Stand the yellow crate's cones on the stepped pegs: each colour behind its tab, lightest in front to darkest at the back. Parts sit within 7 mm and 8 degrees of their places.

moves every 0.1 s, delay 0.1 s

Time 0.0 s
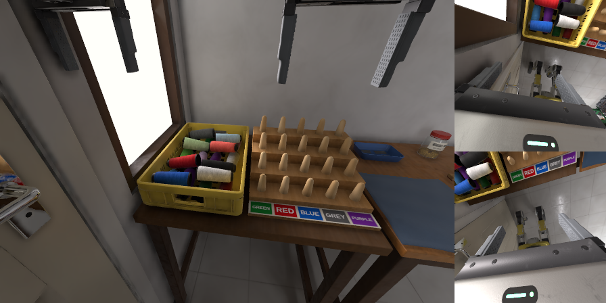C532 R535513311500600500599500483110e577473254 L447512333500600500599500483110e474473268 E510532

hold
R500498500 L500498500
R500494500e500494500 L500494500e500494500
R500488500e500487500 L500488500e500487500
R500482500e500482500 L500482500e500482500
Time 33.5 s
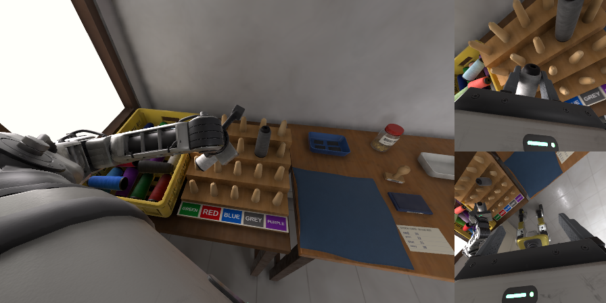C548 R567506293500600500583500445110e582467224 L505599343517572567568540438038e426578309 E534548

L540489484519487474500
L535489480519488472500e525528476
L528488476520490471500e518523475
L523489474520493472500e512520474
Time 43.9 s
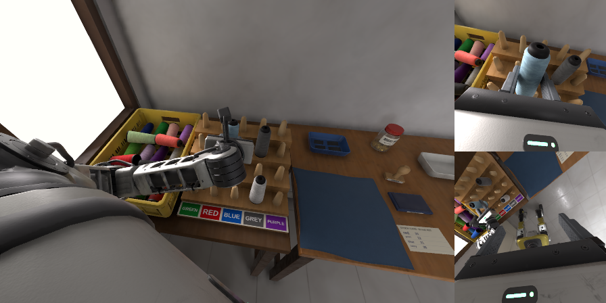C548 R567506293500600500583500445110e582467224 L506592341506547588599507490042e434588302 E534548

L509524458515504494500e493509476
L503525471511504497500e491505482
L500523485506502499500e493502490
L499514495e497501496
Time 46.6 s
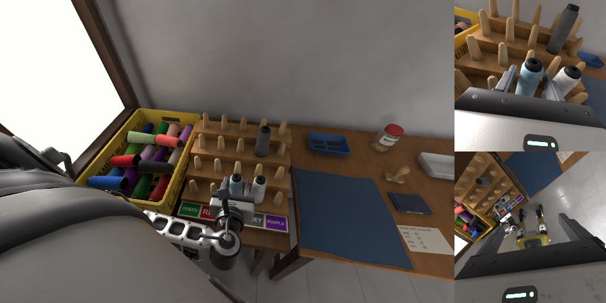C548 R567507293500600500583500445110e582467224 L509616325514528595599500485055e431594287 E534548

L488460508500500499500e490489514
L474464516499499498500e477480516
L461472524496496497500e465471516
L455486525489490492500e465469512
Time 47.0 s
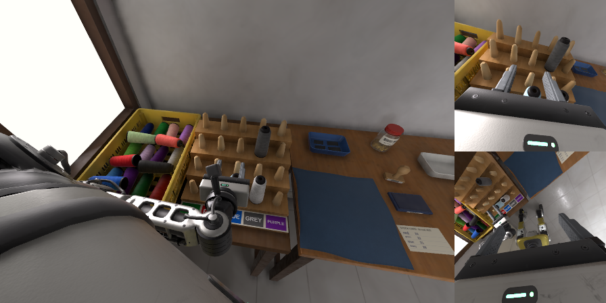C548 R567507293500600500583500445110e582467224 L502599329514529595599499485055e424589293 E534548

L455499522482484488503e471471508
L458506518478479487500e480479505
L462508515477475487500e488487503
L463509512478473488500
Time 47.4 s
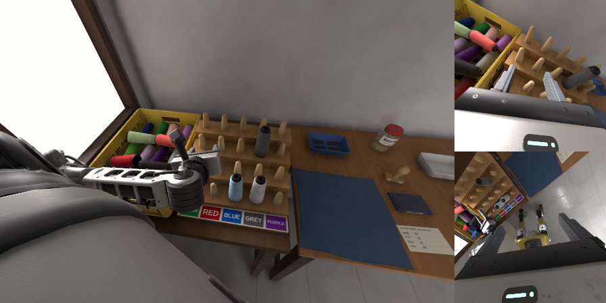C548 R567507293500600500583500445110e582467224 L483597339500550587598482510058e411576297 E534548

L464510510479471489500
L465510509480470491500
L467509507481469493500e507508500
L470510505483469495500e501488516
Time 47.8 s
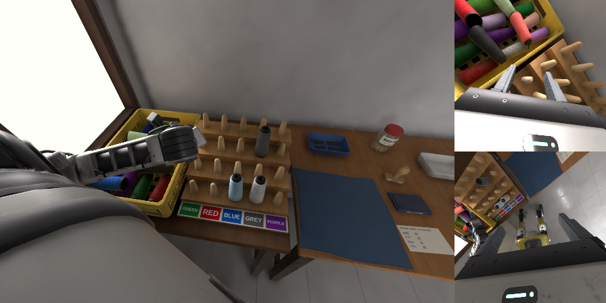C548 R567507293500600500583500445110e582467224 L467601344479576562580477556058e410576296 E534548

L473509504485469497500e493466529
L473508503486467499500e493461529
L474511500487466500500e496468522
L476517499491468501500e497477513
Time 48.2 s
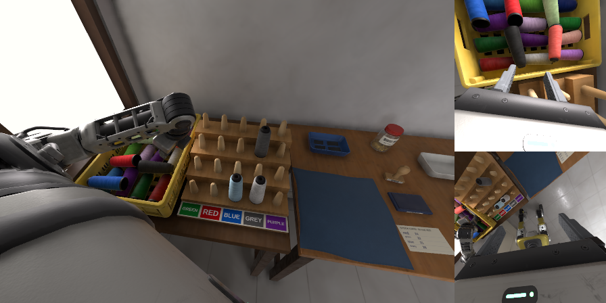C548 R567507293500600500583500445110e582467224 L454605345461588527542491590058e409565306 E534548

L478522499495472502500e498485507
L483525499498482501500e497494501
L490524499500493500500
L495514499
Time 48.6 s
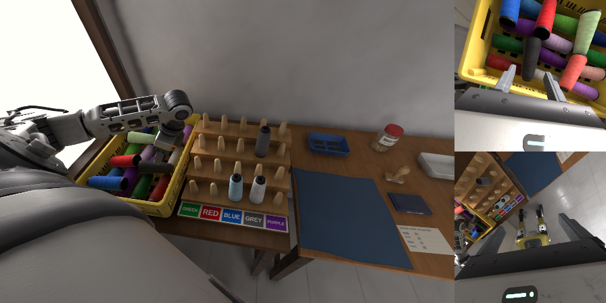C548 R567507293500600500583500445110e582467224 L445614345454589501503500600058e408558309 E534548

L499504500
hold
hold
hold
L496510501500500501500
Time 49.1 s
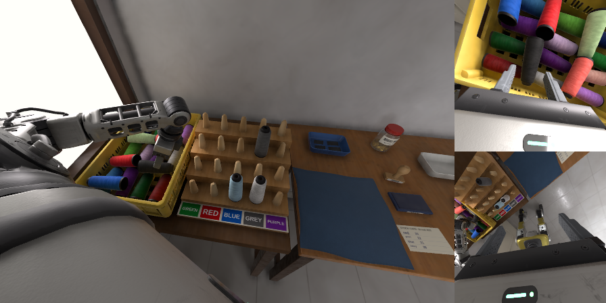C548 R567506293500600500583500445110e582467224 L444617345454589501502500600058e407559308 E534548

L491520502500500502500
L492525501500500502500
L496525500
L498521500
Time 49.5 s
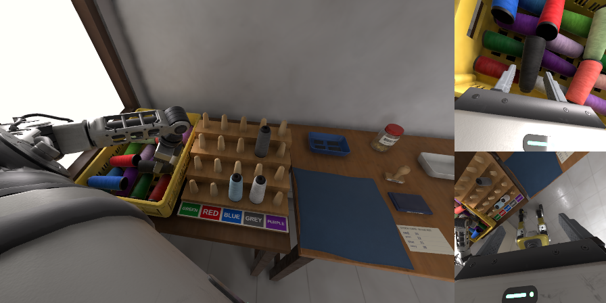C548 R567506293500600500583500445110e582467224 L441626345452588501502500600058e408561307 E534548

L499514500
L500507500
hold
hold
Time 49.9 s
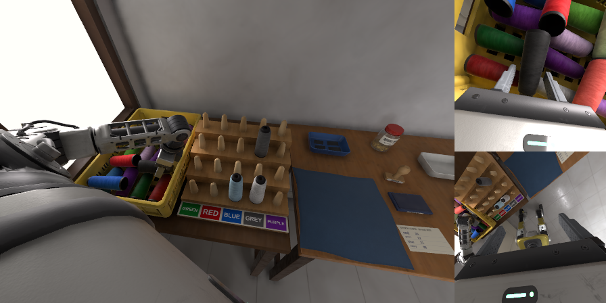C548 R567506293500600500583500445110e582467224 L440631345452588501502500600058e409564307 E534548

L500500500500500500474
hold
hold
hold
hold
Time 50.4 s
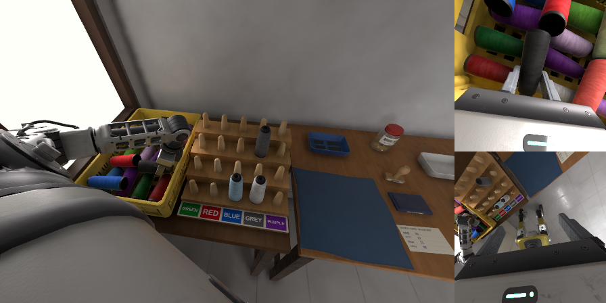C548 R567506293500600500583500445110e582467224 L440631345452588501502500600041e409564307 E534548

hold
hold
L500492500
L501483500500500499500
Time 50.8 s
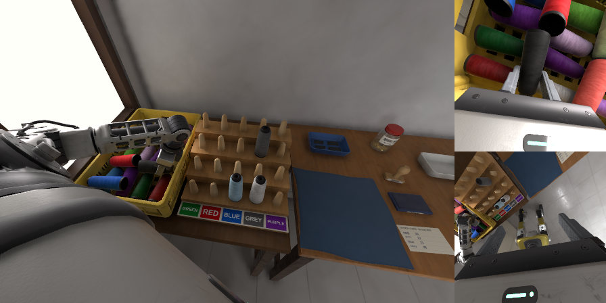C548 R567506293500600500583500445110e582467224 L440631345452588501502500600041e409564307 E534548

L506473499499500495500
L512465498498501490500
L522461497496502483500
L533461497495504477500
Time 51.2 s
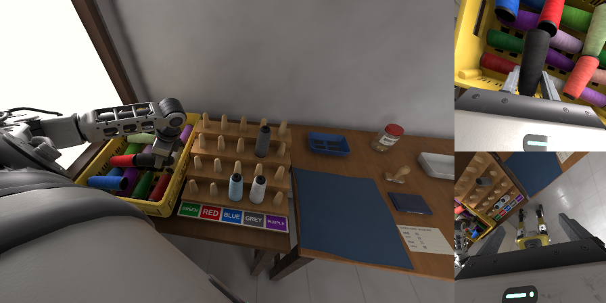C548 R567506293500600500583500445110e582467224 L444618345462593500503502600041e405558307 E534548

L542463500495504474500e494481502
L548465503495503472500
L553467507496503472500
L555469510497503474500
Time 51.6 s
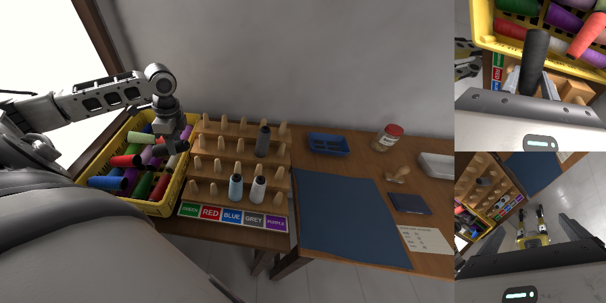C548 R567507293500600500583500445110e582467224 L463602345501600494510506599041e403550308 E534548

L556470514498503476500
L556471516498502476500
L556473517498501477500
L556474519499501477500
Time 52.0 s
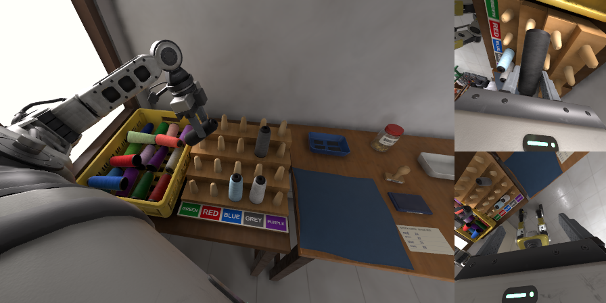C548 R567507293500600500583500445110e582467224 L488589352537592490516505599041e413560313 E534548

L556475521499500477500
L556476522498499477500
L555478523497499476500
L553480525497498476500
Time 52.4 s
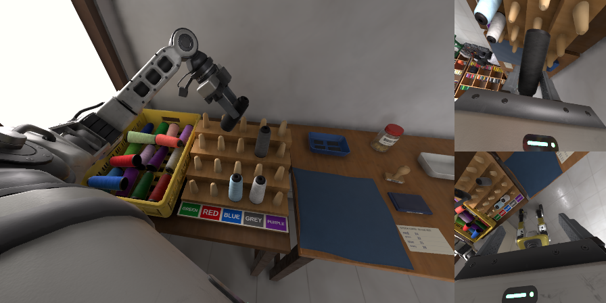C548 R567507293500600500583500445110e582467224 L513578361566574487518502598041e430567320 E534548

L549484526497498477500
L544489524498498479500
L531500518499498484500
L518509512499498490500
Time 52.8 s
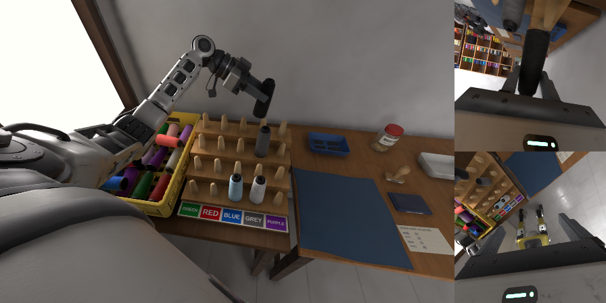C548 R567507293500600500583500445110e582467224 L533571371587548486516500599041e447571323 E534548

L507508506499499495500
hold
L499501500
hold
hold
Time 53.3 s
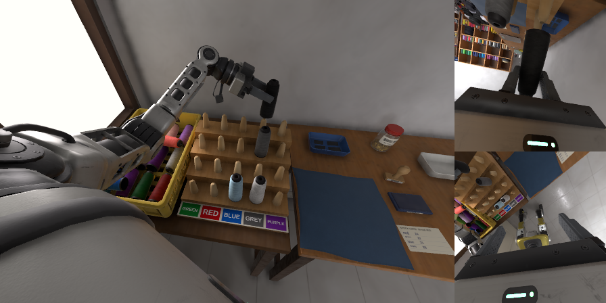C548 R567507293500600500583500445110e582467224 L537574374590542486515500599041e452573322 E534548

hold
L498510500500500499500
L497520501500500498500
L497527501500500498500
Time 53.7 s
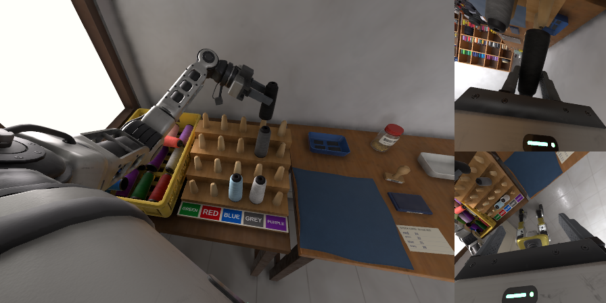C548 R567507293500600500583500445110e582467224 L536577374590541486515500599041e451574322 E534548

L498529500
L499528499
L500523500
L500517500
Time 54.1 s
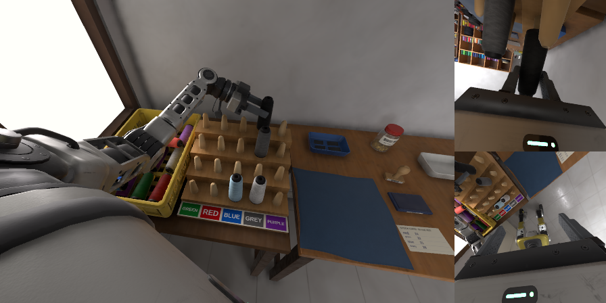C548 R567507293500600500583500445110e582467224 L535589374591540486515500599041e452578318 E534548

L500511500500500500513
L500506500
hold
L500500500
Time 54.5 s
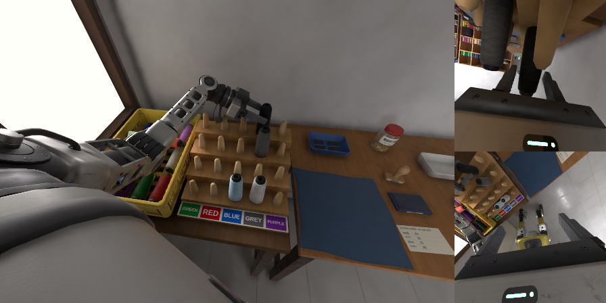C548 R567507293500600500583500445110e582467224 L535594374591540486515500599054e452579317 E534548

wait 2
L495493500502501500500
L488487499505502499500
L475490496510504500500
L464497493515507501500
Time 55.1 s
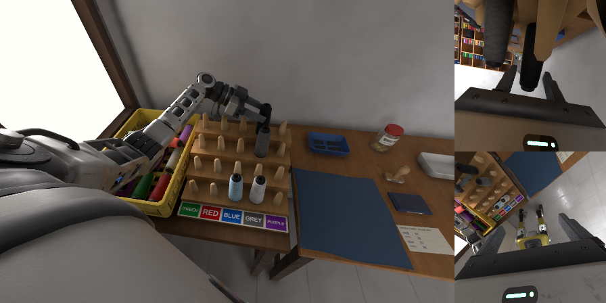C548 R567507293500600500583500445110e582467224 L533591374591539486516496599054e450579317 E534548

L455503489520510503500
L450508486523513506500
L447512483524514509500
L446515481523515511500
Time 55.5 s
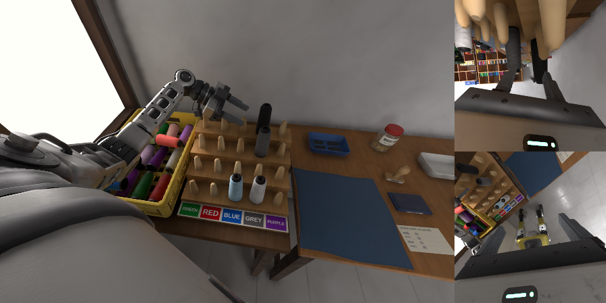C548 R567507293500600500583500445110e582467224 L514591369587548487531469590054e435579313 E534548

L446517479522516513500
L446518479521517514500
L446518478519517514500
L446519477518518514500
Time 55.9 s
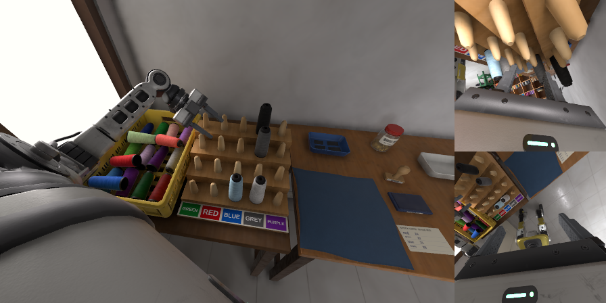C548 R567507293500600500583500445110e582467224 L490598360572568488558451565054e416575305 E534548

L447519476517520514500
L448520476516522515500
L450520476515524517500
L452520476514524518500
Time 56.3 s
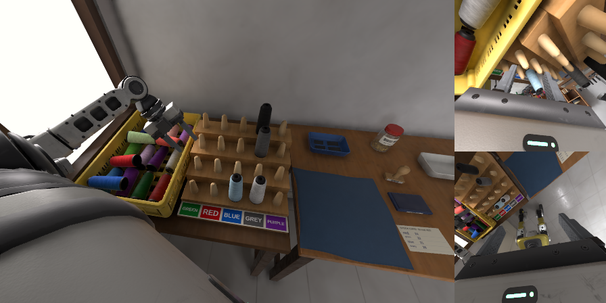C548 R567507293500600500583500445110e582467224 L467607349552585490583453530054e401567293 E534548

L455520478511522519500
L460521480508520520500
L471520485505513517500
L483517490503507512500
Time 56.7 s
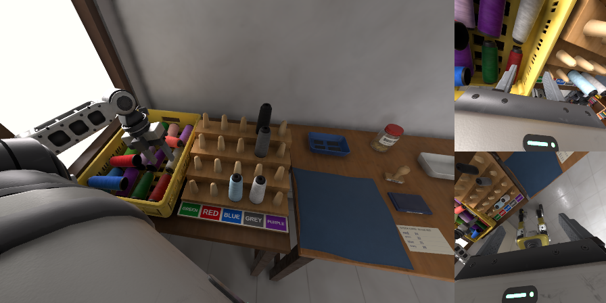C548 R567507293500600500583500445110e582467224 L448615339523597493597477492054e394562284 E534548

L492511495
hold
hold
hold
